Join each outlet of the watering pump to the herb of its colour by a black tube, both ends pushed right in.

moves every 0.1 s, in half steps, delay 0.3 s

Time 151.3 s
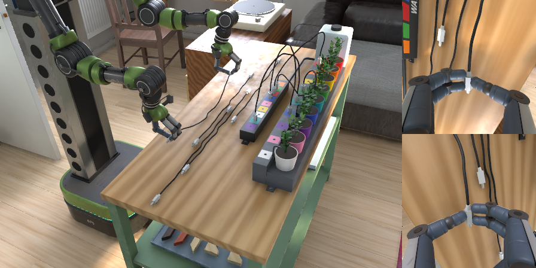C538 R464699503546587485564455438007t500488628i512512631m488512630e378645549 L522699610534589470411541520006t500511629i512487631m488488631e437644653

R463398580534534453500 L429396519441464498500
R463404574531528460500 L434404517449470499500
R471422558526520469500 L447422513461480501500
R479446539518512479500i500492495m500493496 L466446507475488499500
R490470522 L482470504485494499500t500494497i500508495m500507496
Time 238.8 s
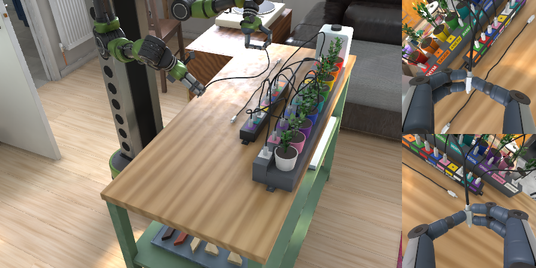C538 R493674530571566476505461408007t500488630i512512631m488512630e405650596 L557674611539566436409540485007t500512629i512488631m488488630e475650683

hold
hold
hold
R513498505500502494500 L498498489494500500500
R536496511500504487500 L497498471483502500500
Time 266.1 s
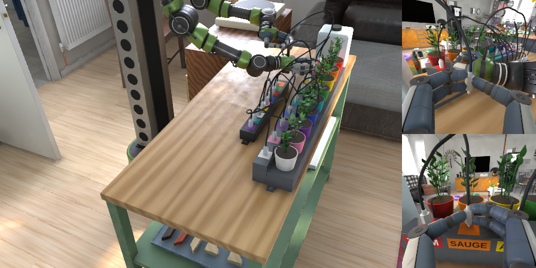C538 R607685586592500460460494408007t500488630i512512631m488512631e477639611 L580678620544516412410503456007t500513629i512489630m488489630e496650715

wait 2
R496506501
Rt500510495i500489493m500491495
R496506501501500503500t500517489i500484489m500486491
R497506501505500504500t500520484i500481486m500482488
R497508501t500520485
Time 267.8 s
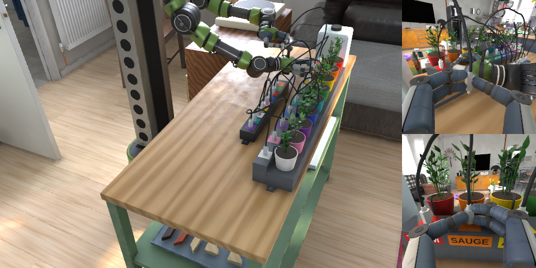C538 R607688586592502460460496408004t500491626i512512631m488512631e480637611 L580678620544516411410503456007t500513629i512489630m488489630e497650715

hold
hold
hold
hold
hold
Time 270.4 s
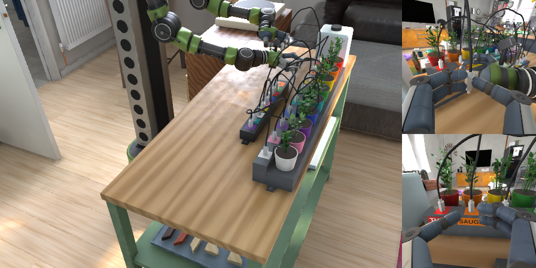C538 R590683595592508461462494408027t500478629i512521631m488523631e452649619 L580677620544516411410503456007t500513629i512489630m488489630e496650716

R446438408479482499500 L494510447494500498500
R451444382473480503500 L491512437494500498500
R442456371471480509500 L489514435494500498500
R429466366472482513500 L488512434
R414480372475484521500 L484512437496500499500
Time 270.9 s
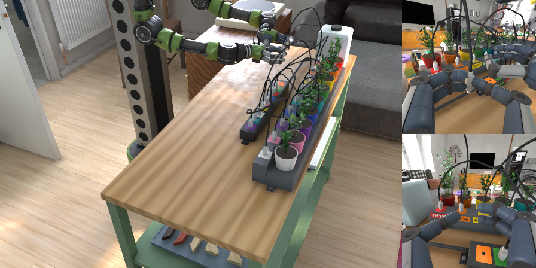C538 R575672585595505468469486406027t500478629i512521631m488522630e439650621 L579679612544514411410503456007t500513629i512489630m488489630e499649713

R402490376479486524500 L483512441496500499500
R394500386481488529500 L484512445
R388508392485492531500 L483512447
R381514400488494534500 L482512449498500499500
R376516409490496533500 L481512453
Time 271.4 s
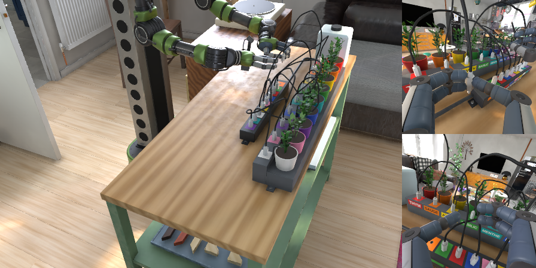C538 R560668560597513478483467407027t500478629i512521631m488521630e441650616 L577681600544511411410503456007t500513629i512489630m488489630e503648708

R370516417494498534500 L482512455499500497500
R366518424496500535500 L481512459
R365516432500500536500 L482512462
R368516442502502535500 L482512462
R387512455503502529500 L487520466498500499500
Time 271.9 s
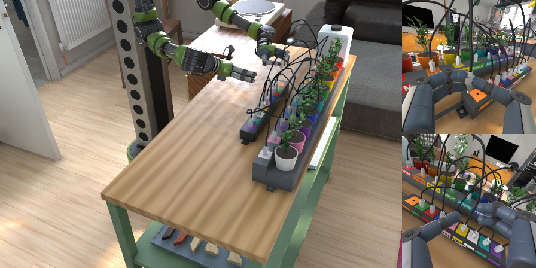C538 R535671541592532480495458409027t500478629i512521631m488521630e440649612 L574684590544510411410503456007t500513629i512489630m488489630e506647702

R412508468503502522500 L493528468495500496500
R445504482 L498528476493500495500
L502526484493500495500
R489500500 L501516492
hold
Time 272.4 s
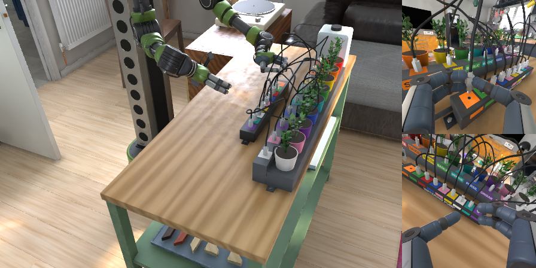C538 R514675531584549480502459409027t500478629i512521631m488521630e439649608 L572689582544506411410504456007t500513629i512489630m488489630e510644696

L499502502
hold
hold
hold
hold
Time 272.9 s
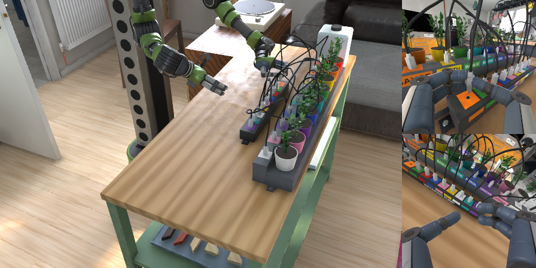C538 R513675531584550480502459409027t500478629i512521631m488521630e439649608 L572690581544505410410504456007t500513629i512489630m488489630e512643693

hold
L501498504
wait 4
L499506502
L497514501
L497518501
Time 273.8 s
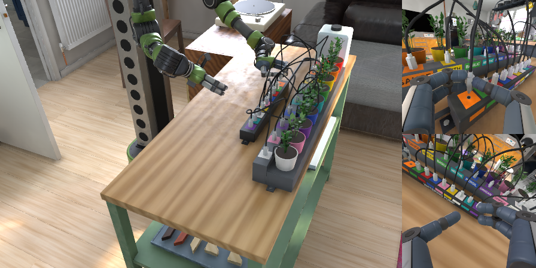C538 R513675531584550480502459409027t500478629i512521631m488521630e439649608 L572691582544505410410504456007t500513629i512489630m488489630e512643693

L497516501
L499516502
L499514502
L499510504
L499510504
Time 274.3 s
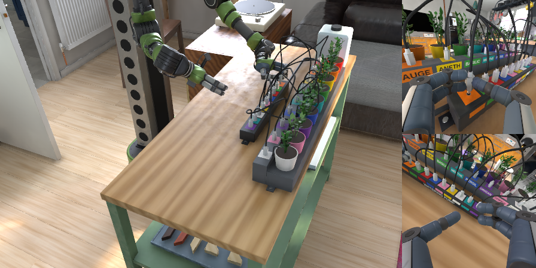C538 R513675531584550480502459409027t500478629i512521631m488521630e439649608 L572694582544505410410504456007t500513629i512489630m488489630e514642691

L498510506
hold
hold
hold
hold
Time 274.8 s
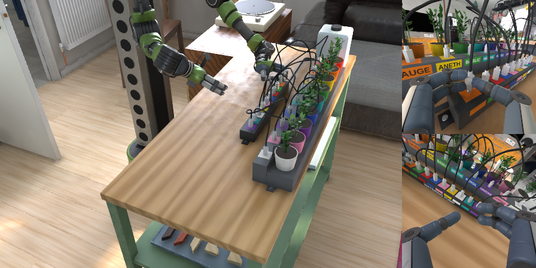C538 R513675531584550479502459409027t500478629i512521631m488521630e439649608 L572695582544504410410504456007t500513629i512489630m488489630e515641690

hold
hold
hold
hold
L499502502502500501500
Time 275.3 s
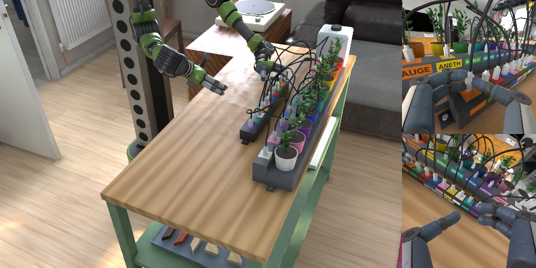C538 R513675531584550480502459409027t500478629i512521631m488521630e439649608 L572695582544505410410504456007t500513628i512489630m488489630e515641690

R499498502 L497502501t500488494i500512492m500510494
L497504501504500501500t500482487i500518487m500516489
L497508503504500499500t500481487m500517489
L497514503504500499500i500519486m500518488
L495520507t500484490
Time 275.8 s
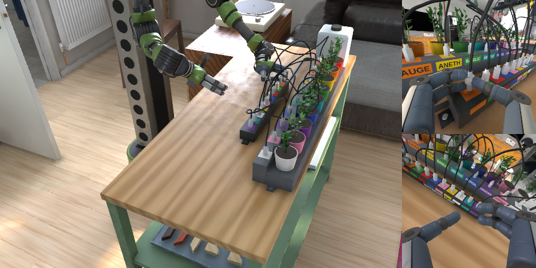C538 R513675531584550480502459409027t500478629i512521631m488521630e439649608 L572695581544505411410504456005t500512628i512489630m488489630e515641690

L495526509i500520485m500518487
L495532509
L495534509t500482487i500518489m500517489
L494536511
hold
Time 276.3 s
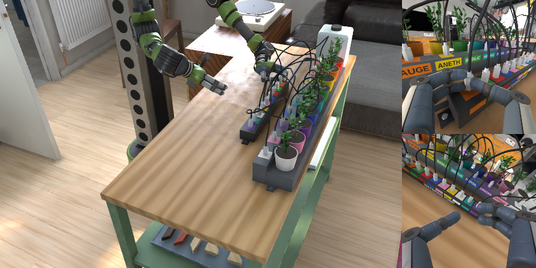C538 R513674532584550479502459409027t500478629i512521631m488521630e439649608 L572696581544506410410505456004t500510626i512489631m488489631e516640689

hold
hold
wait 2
L495514507501500503500t500486491i500514492m500514492
L497500503500500500500t500495497i500505497m500505497
L497498501t500501500i500499500m500499500
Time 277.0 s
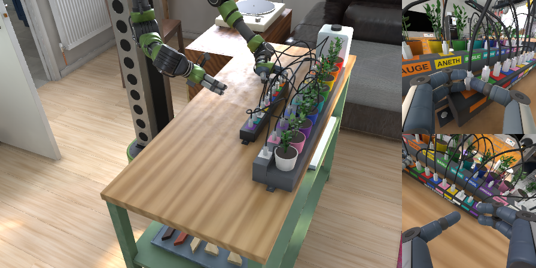C538 R513674532584550479502459409027t500478629i512521631m488521630e439649608 L572697581544505411410506456004t500510626i512489631m488489631e518639687

Lt500502500i500498500m500498500
L499498504t500503500i500497500m500497500
L497498508t500504500i500496500m500496500
L492496516t500508502i500494500m500493500
L487490529500500500500t500506503m500493500
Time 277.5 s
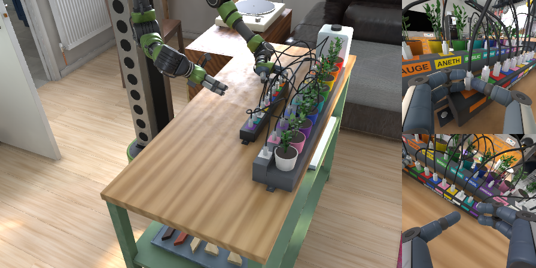C538 R513675531584550480502459409027t500478629i512521631m488521630e439649608 L572697581544506411410506456008t500512626i512486631m488487631e516640689

L478474543503502503500i500498500m500494500
L470454553509502505500t500504502i500497500m500496500
L465430562516504508500m500498500
L466416571524502511500
L480412586531498509500
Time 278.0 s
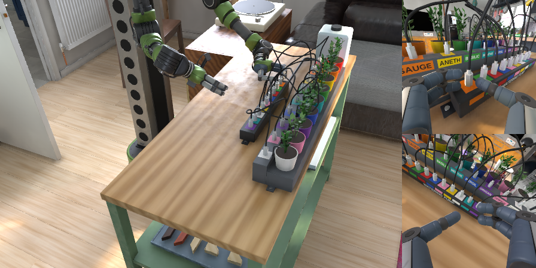C538 R513675531584550480502459409027t500478629i512521631m488521630e439649608 L569694586544508410410506457023t500520629i512481631m488479631e509645698

L495420602535494504500t500501500
L514438622537492496500
L529456638539490491500
L536472647542486490500
L537480651542482490500
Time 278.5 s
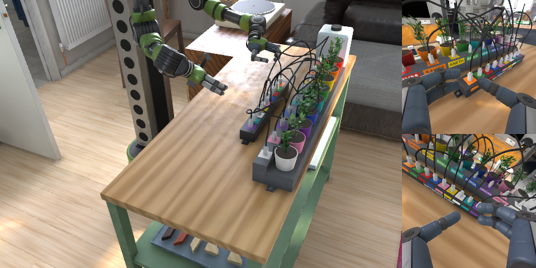C538 R513675531584550480502459409027t500478629i512521631m488521630e439649608 L565680603543528414410510458027t500522630i512479631m488478631e493650715

L533482650542480490500
L529484644539478493500
L521486620534480495500
L514490590525482496500
L508494554
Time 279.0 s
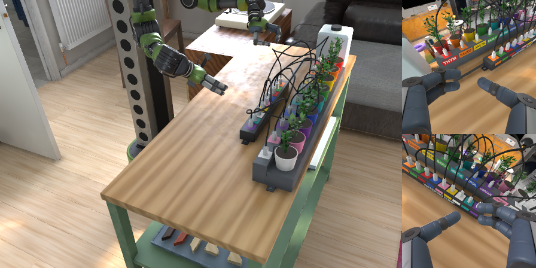C538 R513675531584550480502459409027t500478629i512521631m488521630e439649608 L573675635555548432417530453027t500523630i512479631m488478631e482650723

L504496529507494498500
hold
hold
hold
hold
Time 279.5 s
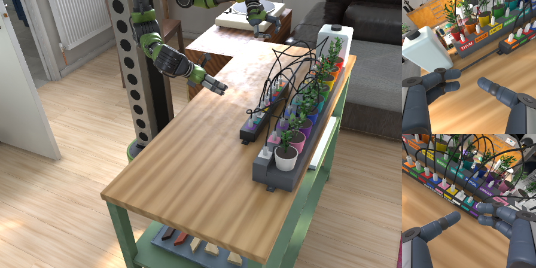C538 R513675531584550480502459409027t500478629i512521631m488521630e439649608 L574675644560553440420535451027t500523630i512479631m488478631e478650724

hold
hold
hold
hold
hold
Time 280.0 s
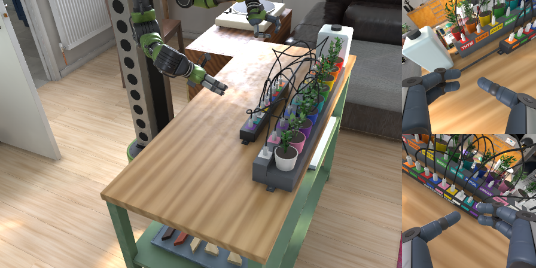C538 R513675531584550480502459409027t500478629i512521631m488521630e439649608 L574674644560553440420535451027t500523630i512479631m488478631e478650724

hold
hold
hold
hold
hold
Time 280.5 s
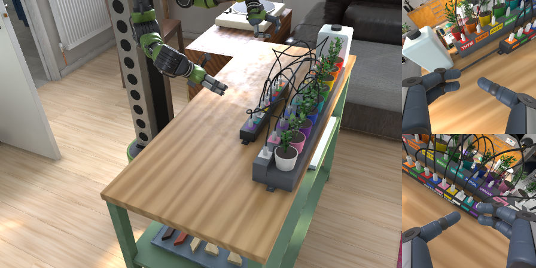C538 R513675531584550480502459409027t500478629i512521631m488521630e439649608 L574674644560553440420535451027t500523630i512479631m488478631e478650724

done
